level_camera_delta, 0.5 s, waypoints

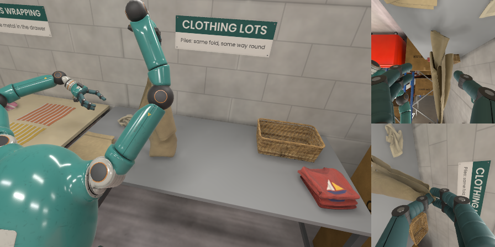R -122 210 1003, 18 62 76, 17 -79 60, 0, tips 0 -7 146, 12 2 147, -12 5 147. L -448 528 1050, 85 47 -22, 27 -4 96, 78, tips 0 48 145, 12 -47 146, -12 -47 146. Base. Camera 828, 2 52 85, 100 -4 0

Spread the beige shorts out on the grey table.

R500499500500500500500t500527483i500478487m500480489 L570480500496493495486t500495500i500505500m500506500
